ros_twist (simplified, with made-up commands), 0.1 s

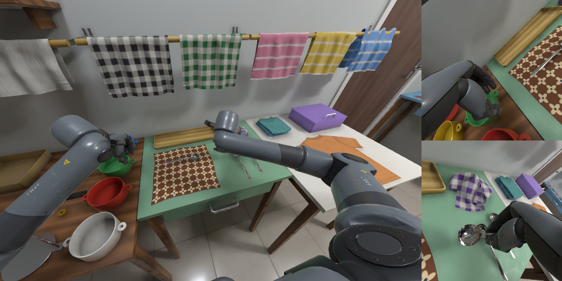R 565 -271 866, 0 2 -100, 52 -86 -2, 0, tips 17 42 123, 24 52 124, 6 49 124, -14 42 57. L 601 173 915, 1 0 -100, -98 18 -1, 34, tips 16 -22 123, 26 -72 125, 6 -72 125, -13 -40 67. Base. Head -17 40. Camera 131 -25 1321, 73 -23 -64, -30 -95 0

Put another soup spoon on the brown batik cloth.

right_twist: {linear: {x: 0.019, y: 0.146, z: 0.001}, angular: {x: -0.01, y: 0.01, z: 0.37}}
right_gripper: {position: 0.000}
right_thumb: {thumb_x: 0.000, thumb_y: 0.000, thumb_z: 0.000}
right_index: {index_x: 0.000, index_y: 0.000, index_z: 0.000}
right_middle: {middle_x: 0.000, middle_y: 0.000, middle_z: 0.000}
right_ring: {ring_x: 0.000, ring_y: 0.000, ring_z: 0.000}
left_twist: {linear: {x: 0.000, y: 0.000, z: 0.000}, angular: {x: 0.00, y: 0.00, z: 0.00}}
left_gripper: {position: 0.034}
left_thumb: {thumb_x: 0.000, thumb_y: 0.000, thumb_z: 0.000}
left_index: {index_x: 0.000, index_y: 0.000, index_z: 0.000}
left_middle: {middle_x: 0.000, middle_y: 0.000, middle_z: 0.000}
left_ring: {ring_x: 0.000, ring_y: 0.000, ring_z: 0.000}
cmd_vel: {linear: {x: 0.000, y: 0.000}, angular: {z: 0.00}}
head: {pan: 0.00, tilt: 0.00}
